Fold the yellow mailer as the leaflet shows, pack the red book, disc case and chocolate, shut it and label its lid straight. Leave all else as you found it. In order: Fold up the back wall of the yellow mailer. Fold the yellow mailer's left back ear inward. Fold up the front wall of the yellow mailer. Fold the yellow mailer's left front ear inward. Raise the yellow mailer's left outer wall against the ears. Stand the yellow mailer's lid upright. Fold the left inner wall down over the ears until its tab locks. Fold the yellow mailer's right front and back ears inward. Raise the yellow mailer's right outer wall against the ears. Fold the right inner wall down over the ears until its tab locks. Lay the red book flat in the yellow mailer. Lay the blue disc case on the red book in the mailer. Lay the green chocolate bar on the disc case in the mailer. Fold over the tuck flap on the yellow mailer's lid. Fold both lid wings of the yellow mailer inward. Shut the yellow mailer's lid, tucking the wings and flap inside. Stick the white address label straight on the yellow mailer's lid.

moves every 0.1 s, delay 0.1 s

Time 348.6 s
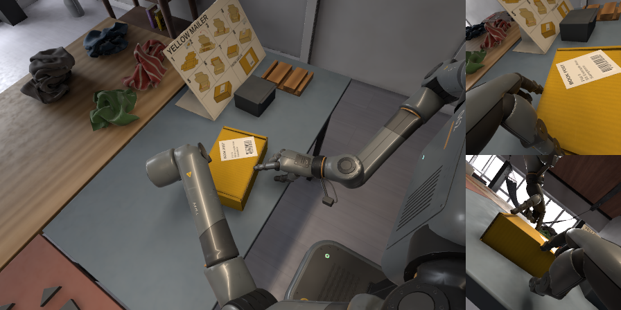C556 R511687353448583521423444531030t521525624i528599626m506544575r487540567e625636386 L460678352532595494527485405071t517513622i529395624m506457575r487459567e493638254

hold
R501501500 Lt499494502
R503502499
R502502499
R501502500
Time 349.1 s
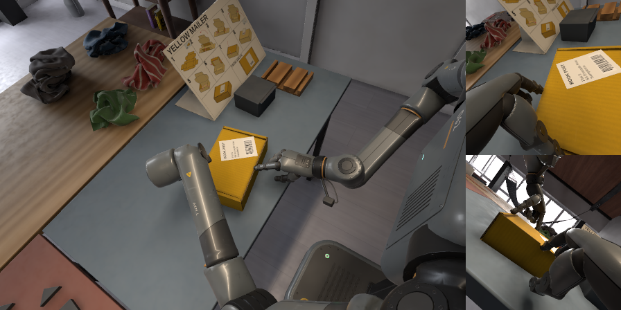C556 R512687352448583521423444531031t521525624i529601625m506544575r487540567e625636386 L460678353532595494527485405071t517514622i529395624m506457575r487459567e493638254

R499501500
R497501501
R496500502
R496501502 Lt499494502
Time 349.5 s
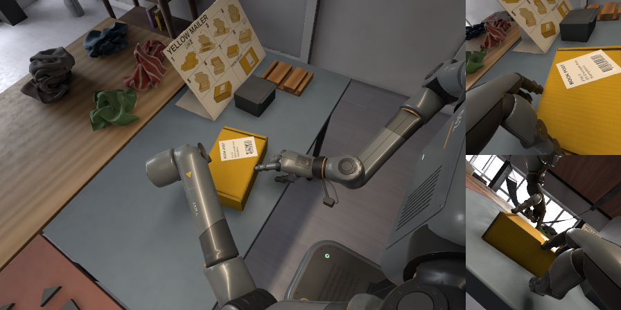C556 R512687352448583521423444531031t521525624i529601625m506544575r487540567e625636386 L460678352532595494527485405071t517513622i529395624m506457575r487459567e493638254

R495501502
R495502503
Lt499494502
Li500499500
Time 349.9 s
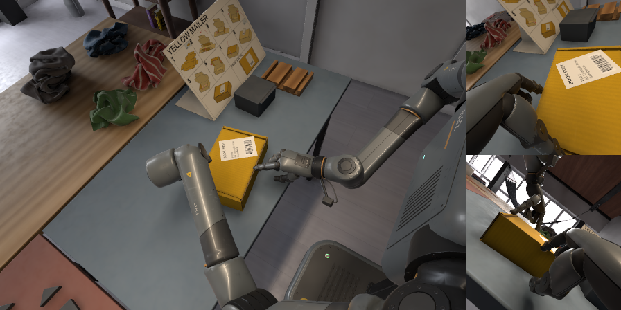C556 R511687353447582521424443531030t521525624i528599626m506544575r487540567e625636386 L460678352532595494527485405071t517513622i529395624m506457575r487459567e493638254

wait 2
R496502502
R496501502
R497500502
R497499502 Li500501500
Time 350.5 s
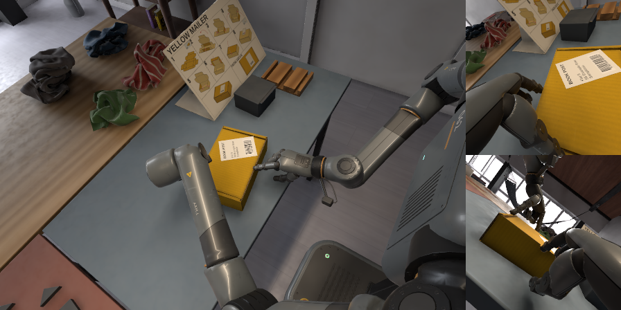C556 R511687353447582521424443531029t521525624i528598626m506544575r487540567e624636386 L460678352532595494527485405071t517513622i529393623m506457575r487459567e493638254

R497499502
R497498501
R498498501 Li500501501
R498498501e497498503
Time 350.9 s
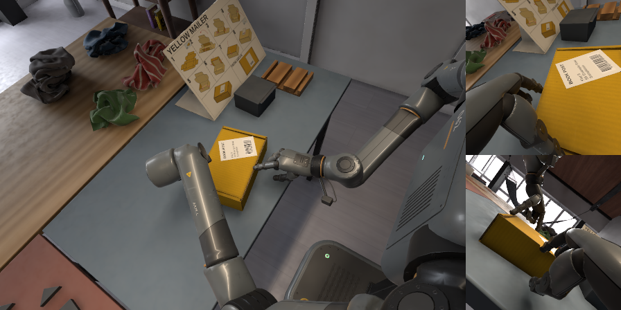C556 R510686353448583521423444531029t521525624i528597626m506544575r487540567e624636386 L460678352532595494527485405071t517513622i529394623m506457575r487459567e493638254

R499498501 Li500502501
R499498501
R499498500
R500498500
